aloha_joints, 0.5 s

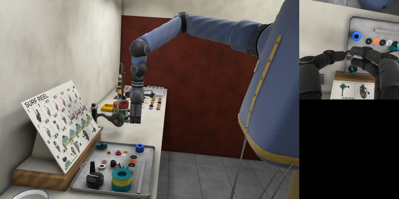R joints 105 50 -119 122 -69 0 60, 619 -271 147, -1 3 -100, -17 99 3, 12, tips 0 -20 159, 15 13 160, -15 15 160. Torso joints 729. Base. Camera 376 808 578, 16 -95 -27, -98 -18 7
[1.828, 0.865, -2.080, 2.135, -1.197, -0.005, 1.055, 0.08, 0.000, -0.020, 0.159, 0.015, 0.013, 0.160, -0.015, 0.015, 0.160, 0.729, 0.000, 0.000, 0.000]

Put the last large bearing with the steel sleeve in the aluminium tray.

[1.705, 0.734, -2.080, 2.248, -1.162, -0.172, 1.522, 0.00, 0.000, -0.013, 0.155, 0.015, 0.011, 0.159, -0.015, 0.008, 0.156, 0.728, 0.000, 0.000, 0.000]
